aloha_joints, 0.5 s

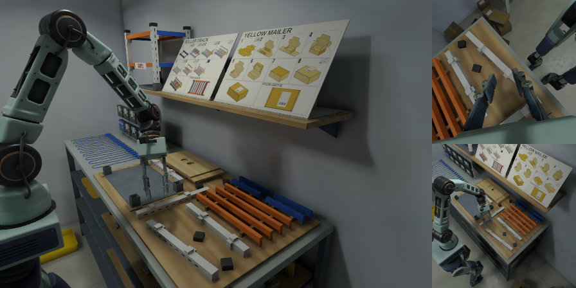R joints -17 24 -5 119 -30 59 -34, 387 -55 152, -18 -50 -84, -91 41 -5, 42. Torso joints 407. Base. Camera 70 -777 568, 59 75 -30, 79 -62 1
[-0.289, 0.421, -0.096, 2.071, -0.517, 1.029, -0.585, 0.30, 0.407, 0.000, 0.000, 0.000]

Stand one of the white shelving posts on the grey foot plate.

[-0.420, 0.558, -0.244, 2.341, -1.162, 0.777, -0.358, 0.30, 0.407, 0.000, 0.000, 0.000]
